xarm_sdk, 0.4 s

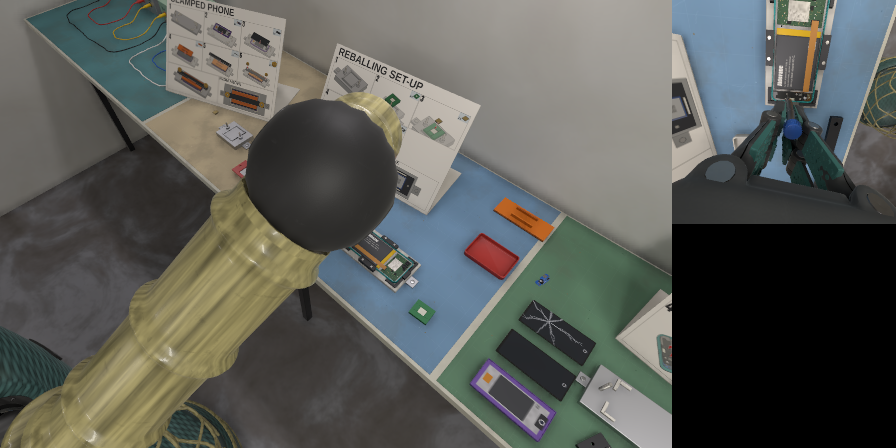R 766 -331 100, -1 1 -100, -86 51 1, 8. Base. Camera 218 -550 856, 52 26 -81, 44 -90 -1
arm.set_servo_cartesian([765.7, -330.8, 100.0, 179.5, 0.1, -120.6])
arm.set_gripper_position(61)
base.move(0.0, 0.0, 0.0)

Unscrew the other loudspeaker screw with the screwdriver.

arm.set_servo_cartesian([776.2, -345.8, 100.6, 180.3, -0.2, -172.5])
arm.set_gripper_position(43)
